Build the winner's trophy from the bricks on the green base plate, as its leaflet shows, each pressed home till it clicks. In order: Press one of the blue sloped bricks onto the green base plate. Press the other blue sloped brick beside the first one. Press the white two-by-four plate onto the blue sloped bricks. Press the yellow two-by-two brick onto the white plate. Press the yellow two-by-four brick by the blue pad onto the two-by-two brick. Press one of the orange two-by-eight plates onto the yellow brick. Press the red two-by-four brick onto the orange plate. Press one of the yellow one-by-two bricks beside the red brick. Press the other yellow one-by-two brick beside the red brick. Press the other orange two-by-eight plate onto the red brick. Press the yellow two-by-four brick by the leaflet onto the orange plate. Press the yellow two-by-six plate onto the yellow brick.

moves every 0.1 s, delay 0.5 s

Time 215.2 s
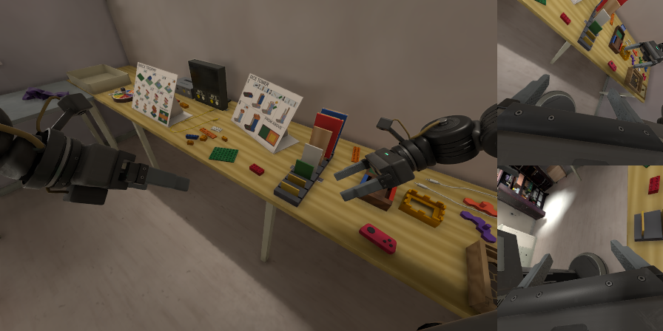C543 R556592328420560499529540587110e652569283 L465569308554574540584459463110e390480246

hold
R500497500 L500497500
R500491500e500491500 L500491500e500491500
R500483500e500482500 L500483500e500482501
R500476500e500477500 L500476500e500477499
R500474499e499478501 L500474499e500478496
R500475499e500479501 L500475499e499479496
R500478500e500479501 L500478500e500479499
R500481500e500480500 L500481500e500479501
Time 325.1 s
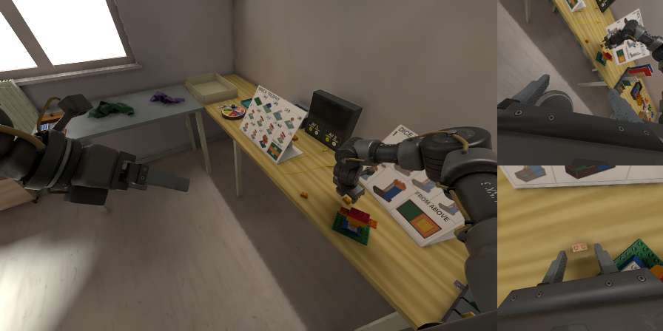C543 R609669381539590519546499411052e611569329 L465569308554574540584459463110e390480246

R505513503
R505514503
R504513502
R502509501
R501505500
R500503499
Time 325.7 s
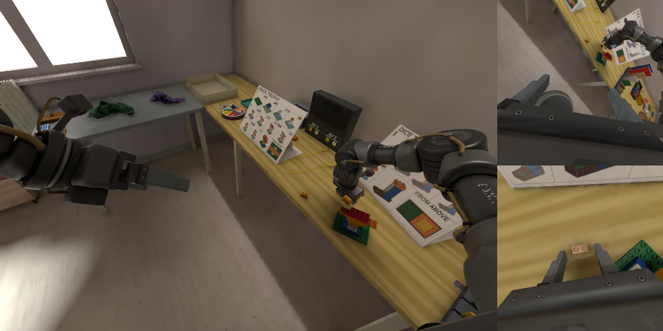C543 R610671382539590520545500411052e610571329 L465569308554574540584459463110e390480246

hold
hold
R500500500500500501460
R500500500500500501460
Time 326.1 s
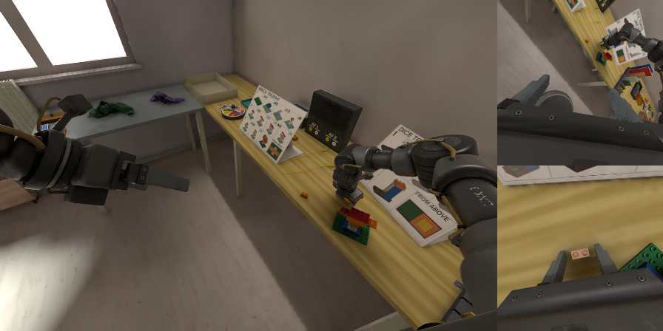C543 R612676382539590520545500411052e609574329 L465569308554574540584459463110e390480246

R500500500500500500460
R500500500500500500461
hold
hold
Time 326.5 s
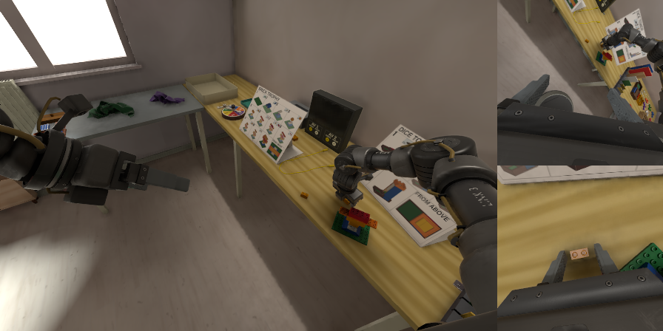C543 R612677382539590520545500411052e609575329 L465569308554574540584459463110e390480246

hold
hold
hold
hold
R500489500
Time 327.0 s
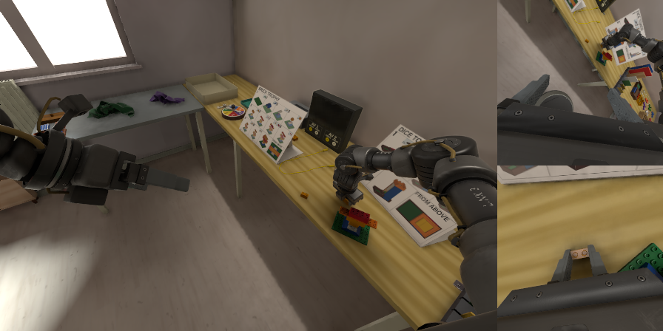C543 R612677382539590520545500411030e609575329 L465569308554574540584459463110e390480246

R500477500500499500500
R499464500500497500500
R497455499500494500500e515468495
R493448497500490500500
R489447495500487500500
R484451492499484499500
R480459490499482499500
R476468489500481500500
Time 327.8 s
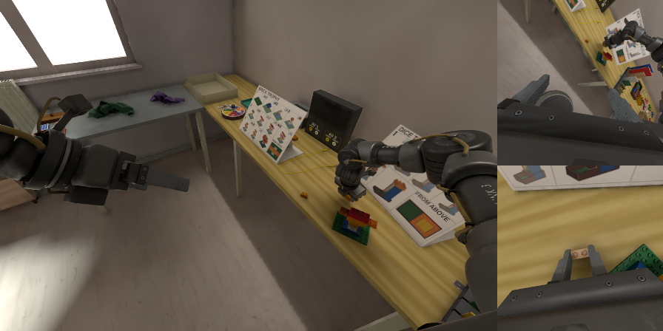C543 R612669382538590521547500412030e612569328 L465569308554574540584459463110e390480246

R474476488500480500500
R473482486499480500500e507488493
R472487485499480500500e504489495
R471490485500481500500
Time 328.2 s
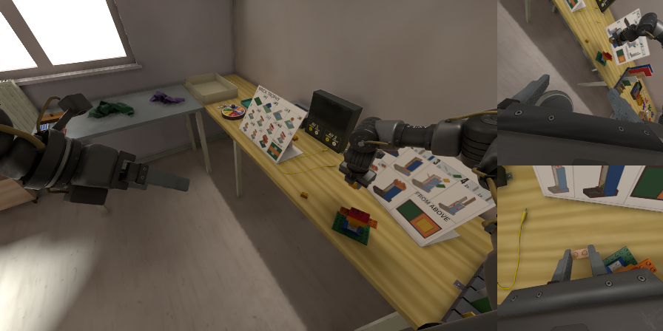C542 R607647380534590528562500422030e620555324 L465569308554574540583459463110e390480246

R471492485500481500500
R472495485499481500500
R471496485499480501500
R471497486500480501500
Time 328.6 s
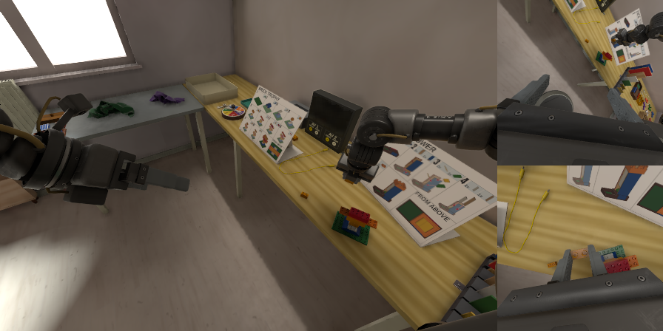C543 R596635375525590536582500442030e624548320 L465569308554574540583459463110e390480246

R472498485500480500500
R472499485500480500500
R473500486500481500500e499498501
R473500485500481500500
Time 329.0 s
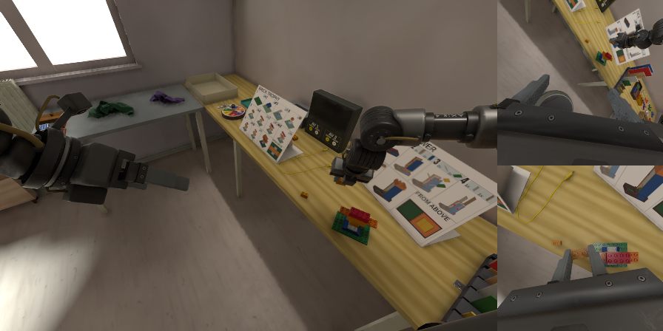C543 R584632369515590541595499468030e625545319 L465569308554574540583459463110e390480246

R474500485499481500500
R476500486499482501500
R479500488500485501500
R484500491500489500500
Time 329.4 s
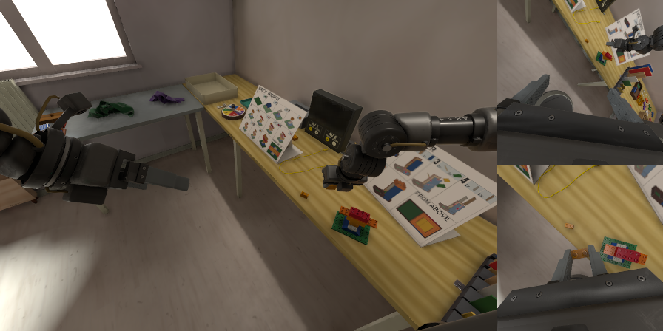C543 R572631363502590544600499496030e625546318 L465569308554574540584459463110e390480246

R489500493500493500500
R494500497
R497500499500499500500
hold
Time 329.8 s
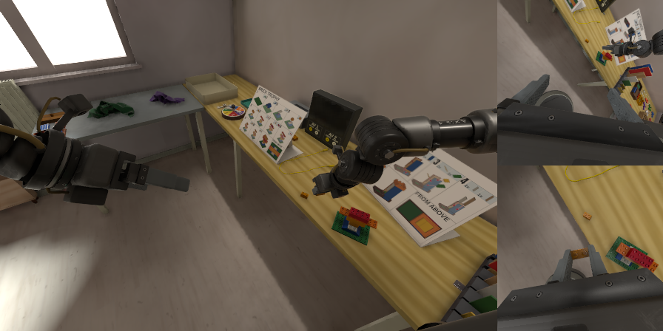C543 R562631356490590542597499524030e625546319 L465569308554574540583459463110e390480246

hold
hold
B501500494
B503500484
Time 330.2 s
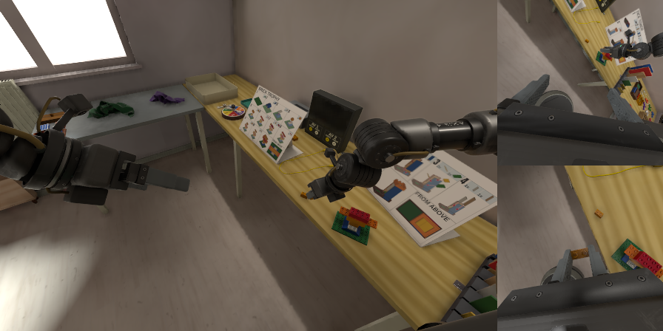C543 R557631354485590541594500534030e624547320 L465569308554574540584459463110e390480246

R501500500 B505500472
B506500462
R502501500 L502500501 B508500452
R502500500 B510499443
L501500500 B511499436
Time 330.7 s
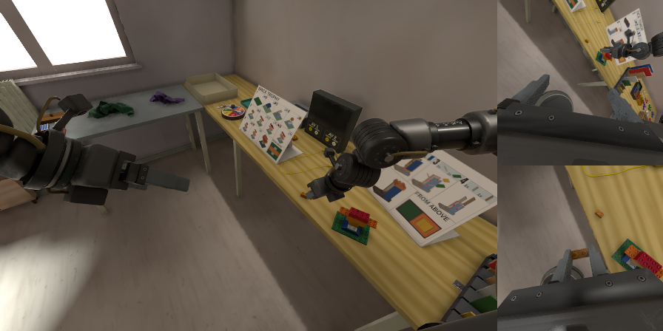C542 R556631354485590541594499535030e623547320 L465569308554574540583459463110e390480246

R501500500 L501500501 B512499430
B513499426
B514499422
B513499422
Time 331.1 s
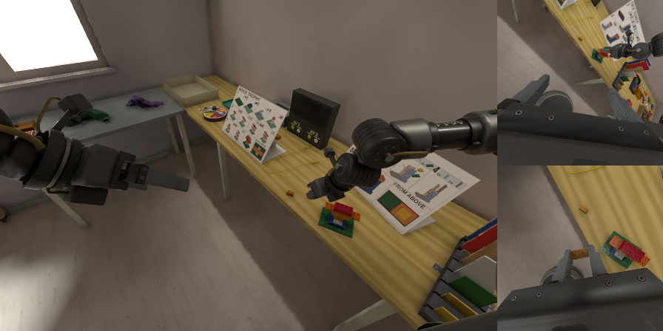C543 R557631353485590541594499535030e624547320 L465569308554574540583459463110e390480246

B513499423
B513499423
B513499428
B511499434
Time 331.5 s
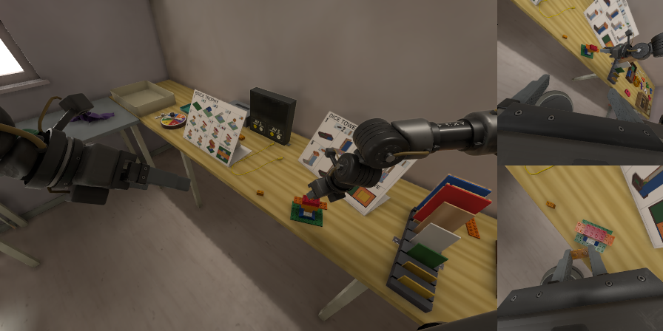C543 R557631353485590541594499535030e624547320 L466569308554574540583459463110e391480246

B510499440
B509499450
B507499459
B505500470
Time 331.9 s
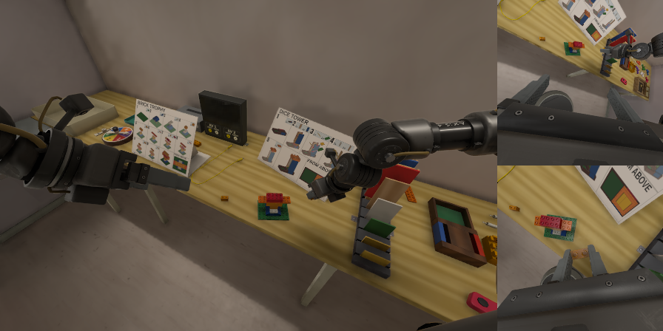C543 R557631353485590541594500535030e624547320 L466569308554574540583459463110e390480246

R498499500 B503500481
L498500498 B502500491
hold
hold
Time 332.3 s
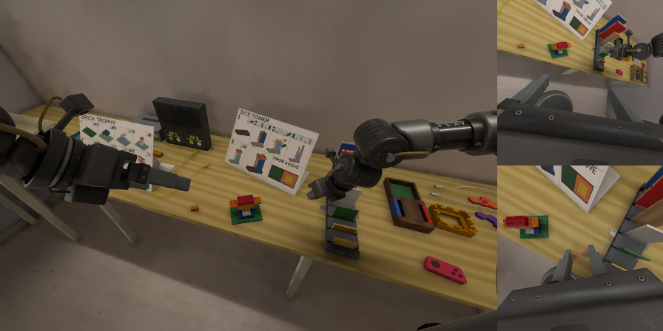C543 R557631353485590541594500535030e624547320 L465569308554574540584459463110e390480246

R499500500
hold
hold
hold
